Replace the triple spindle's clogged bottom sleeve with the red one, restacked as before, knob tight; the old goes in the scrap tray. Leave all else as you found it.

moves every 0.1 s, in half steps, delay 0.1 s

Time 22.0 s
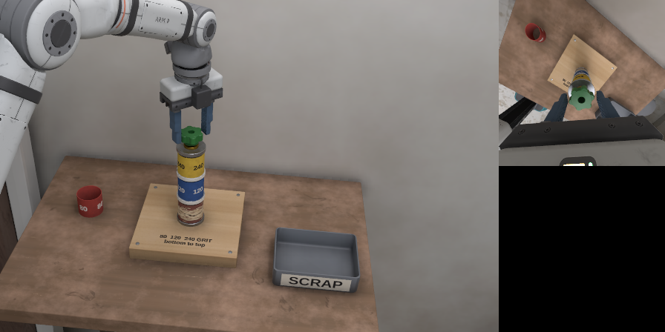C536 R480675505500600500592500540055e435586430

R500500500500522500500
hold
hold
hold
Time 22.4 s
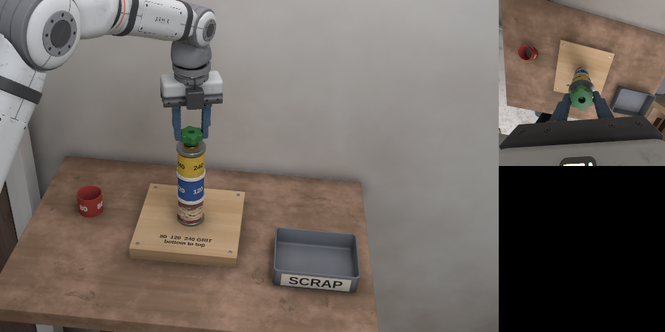C536 R480675505500600500597500523042e435586430

R500498500500490500500
R500498500500450500500
R500498500500406500500
R500498500500384500500
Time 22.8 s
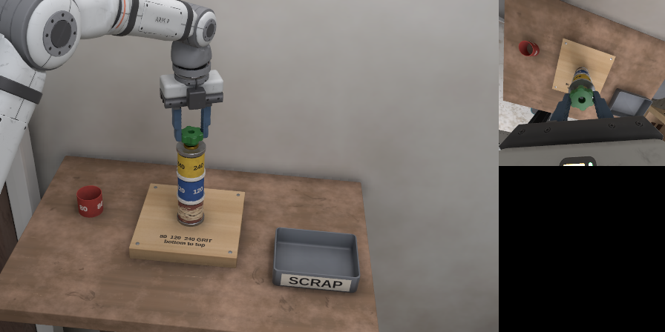C536 R480675505500600500589500547042e435586430

R500498500502382499500
R500498500502382499500
R500498500502380499500
R500498500502380499500
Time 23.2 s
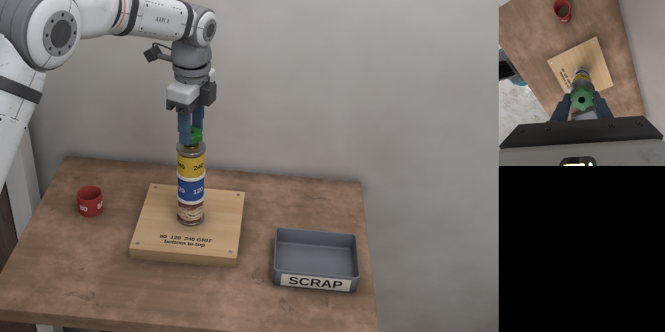C536 R480675505500600500509500600042e435586430

R500498500502380499500
R500498500502380499500
R501498502502380499500
R501498502502382499500
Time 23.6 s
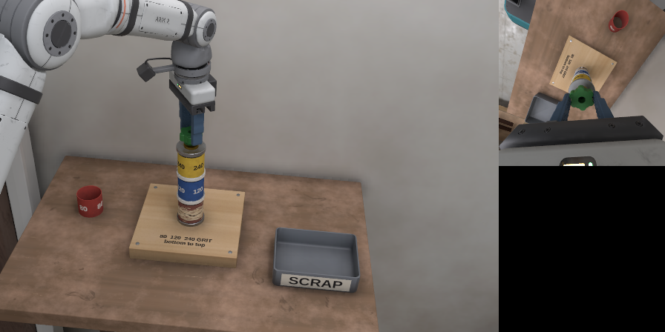C536 R480675505500600500436500577042e435586430

R501498502502382499500
R501498502502380499500
R501498502502380499500
R500498500502380499500
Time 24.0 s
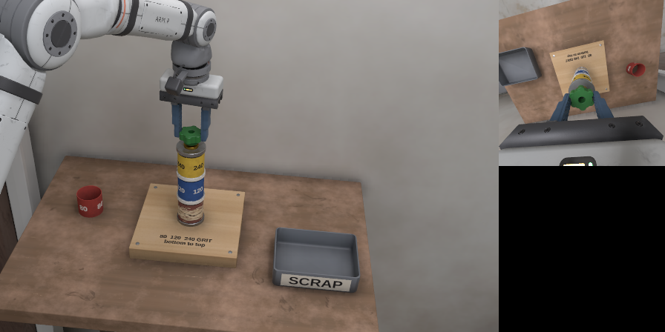C536 R480675505500600500400500499042e435586430

R500498500502380499500
R500498500502380499500
R500498500502380499500
R500498500500382500500
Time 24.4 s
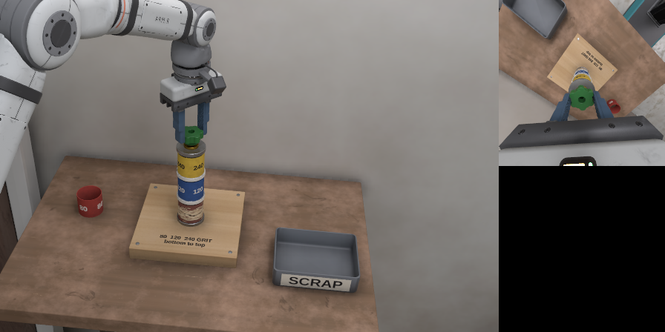C536 R480675505500600500438500422042e435586430

R500498500500382500500
R500498500502380499500
R500500500500382500500
R500500500500388500500
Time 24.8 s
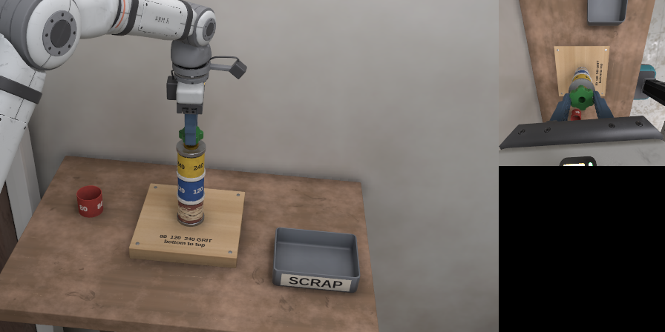C536 R480675505500600500521500402042e435586430

R500500500500402500513
R500500500500442500500
R500500500500480500500
hold
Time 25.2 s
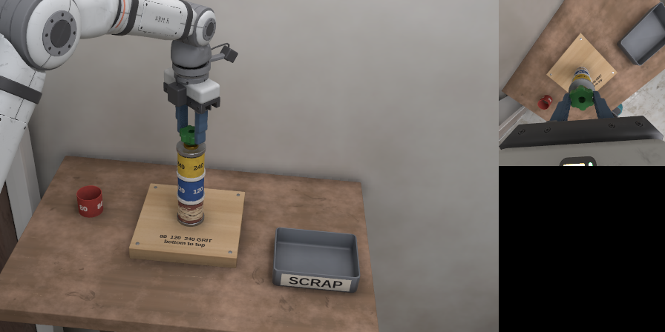C536 R480675505500600500571500429049e435586430

hold
hold
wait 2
R500498500501550502500
R500498500501598502500
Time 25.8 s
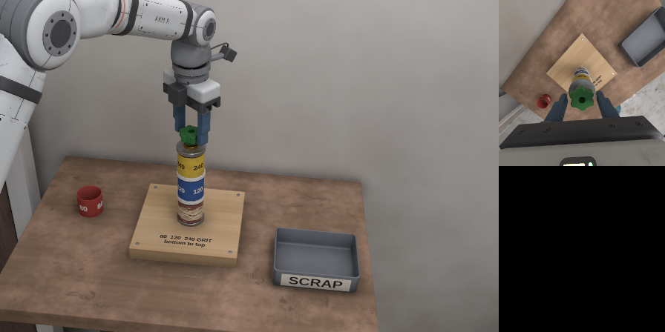C536 R480675506500600500568500426055e435586430

R500500500500616500500
R500500500500618500500
R500500500500620500500
R502500499500620500500
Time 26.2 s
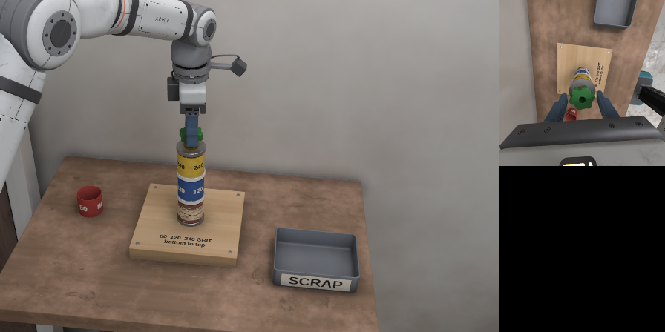C536 R480675506500600501488501401055e435586430

R500500500500620500500
R500500500500620500500
R499498498500618503500
R499498498500618503500
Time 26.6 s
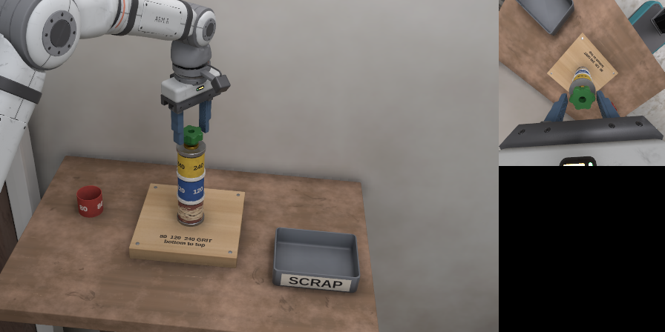C536 R480675505500600500410500457055e435586430

R500500500500620500500
R500500500500620500500
R500500500500620500500
R500500500500620500500
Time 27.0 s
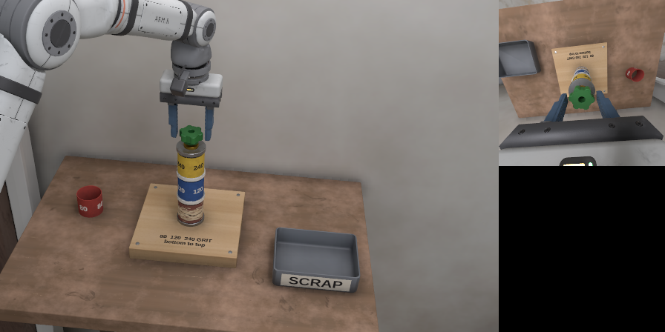C536 R480675505500600500406500533055e435586430

R500500500500618500500
R500498500501618502500
R500498500501620502500
R500500500500620500500
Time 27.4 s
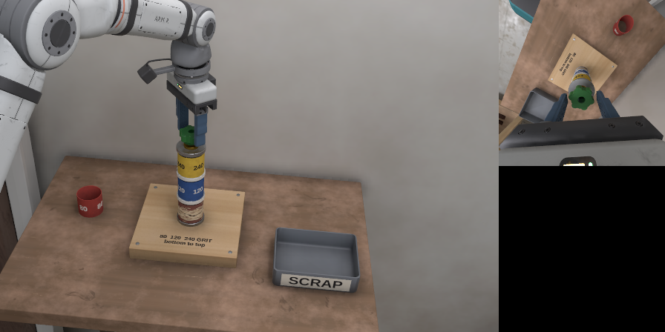C536 R480675506500600501466500594055e435586430

R500500500500618500500
R500500500501618502500
R500500500501620502500
R500500500500618500500
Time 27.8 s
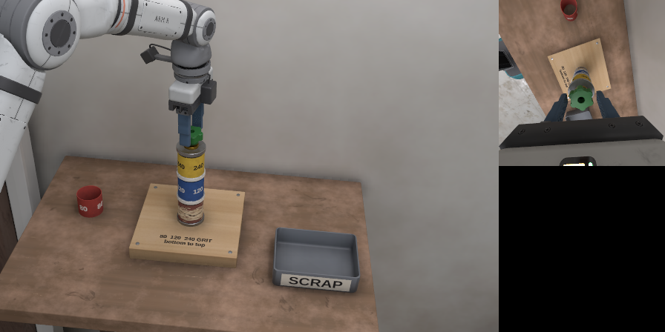C536 R480675506500600501552500586055e435586430

R500500500500610500500
R499498498500596500478
R500498497500558500500
R500500500500520500500
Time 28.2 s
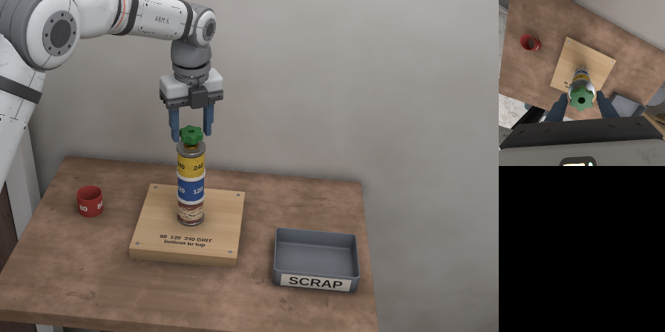C536 R480675505500600500596500527055e434586430

hold
hold
hold
R500500500500492500500
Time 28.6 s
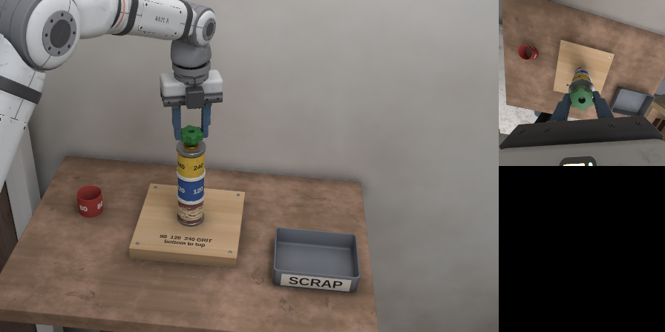C536 R480675506500600500597500524042e435586430

R500500500500450500500
R500500500500406500500
R500500500500386500500
R500500500500382500500
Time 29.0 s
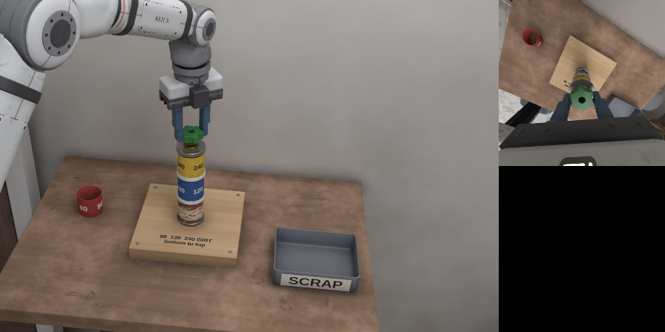C536 R480675505500600500576500565042e435586430

R500500500500380500500
R500500500500380500500
R501500502500380500500
R501500502502380499500
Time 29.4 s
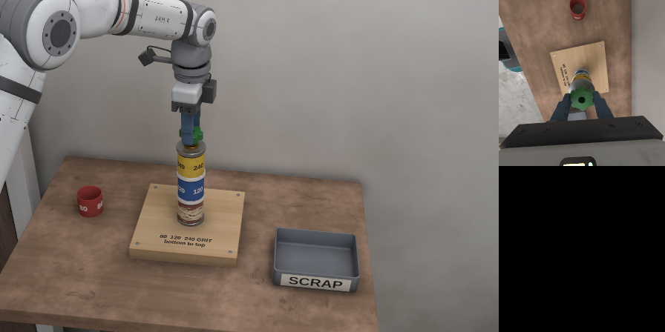C536 R480675505500600500497500600042e435586430

R501500502502380499500
R501500502502380499500
R501500502502380499500
R501500502502382499500
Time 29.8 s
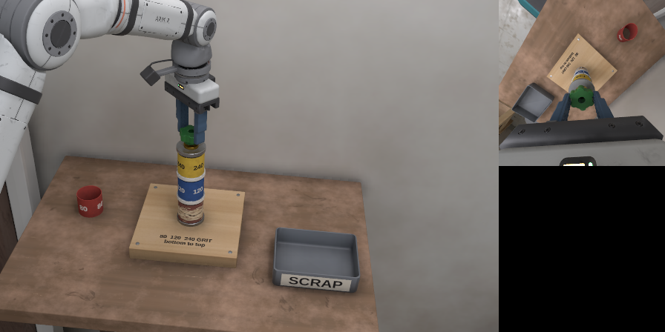C536 R480675505500600500420500561042e435586430

R501500502502382499500
R501500502502380499500
R501500502502380499500
R501500502502380499500
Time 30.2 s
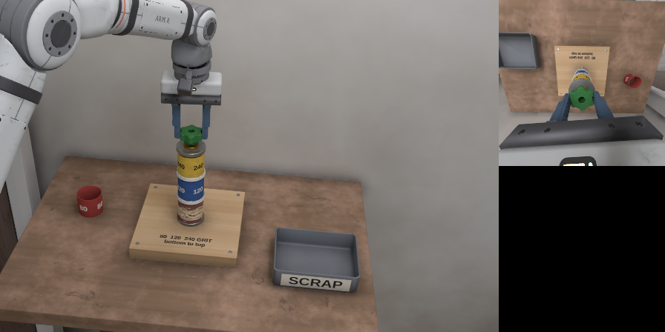C536 R480675505500600500403500477042e435586430

R501500502502380499500
R501500502502380499500
R498498501502380499500
R498496501502382499500
